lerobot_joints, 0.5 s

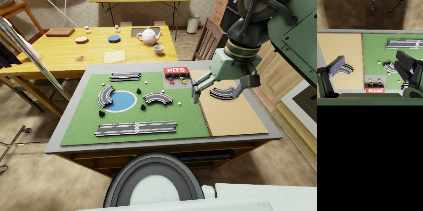R joints 105 107 -53 122 -54 109 -151, 471 -198 1045, 0 0 -100, 0 100 0, 120. Torso joints 606. Base. Head -4 52. Camera 231 -5 1329, 61 -4 -79, -7 -100 0
{"j1.pos": 105.1, "j2.pos": 107.3, "j3.pos": -53.2, "j4.pos": 121.6, "j5.pos": -54.1, "j6.pos": 109.3, "j7.pos": -151.4, "grip.pos": 100, "t1.pos": 606.3, "forward.pos": 0.0, "left.pos": 0.0, "turn_left.pos": 0.0, "pan.pos": -4.0, "tilt.pos": 52.1}

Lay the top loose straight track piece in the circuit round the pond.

{"j1.pos": 97.5, "j2.pos": 111.9, "j3.pos": -57.9, "j4.pos": 121.6, "j5.pos": -53.8, "j6.pos": 103.0, "j7.pos": -135.1, "grip.pos": 63, "t1.pos": 605.9, "forward.pos": 0.2, "left.pos": 0.3, "turn_left.pos": 0.0, "pan.pos": -3.9, "tilt.pos": 52.1}
